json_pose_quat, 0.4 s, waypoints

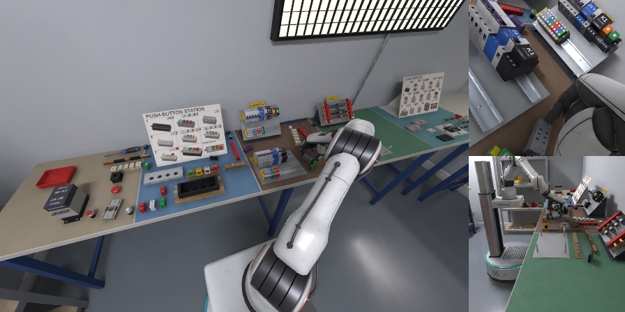R 540 -518 883, 1 0 -100, 93 36 1, 31, tips 21 30 176, 21 105 178, 9 62 94, -14 57 84, -30 58 76. Base. Head -19 45. Camera 18 127 1588, 67 -23 -71, -32 -95 0
{"arm": {"position": [0.540, -0.518, 0.883], "rotation": [0.005, 0.565, 0.825, 0.002], "gripper": 0.031, "thumb": [0.021, 0.030, 0.176], "index": [0.021, 0.105, 0.178], "middle": [0.009, 0.062, 0.094], "ring": [-0.014, 0.057, 0.084], "little": [-0.030, 0.058, 0.076]}, "base": [0.000, 0.000, 0.000], "head": [-0.329, 0.784]}

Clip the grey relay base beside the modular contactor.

{"arm": {"position": [0.543, -0.509, 0.943], "gripper": 0.017, "thumb": [0.022, 0.040, 0.175], "index": [0.022, 0.094, 0.176], "middle": [0.009, 0.063, 0.090], "ring": [-0.014, 0.059, 0.080], "little": [-0.030, 0.059, 0.073]}, "head": [-0.327, 0.784]}
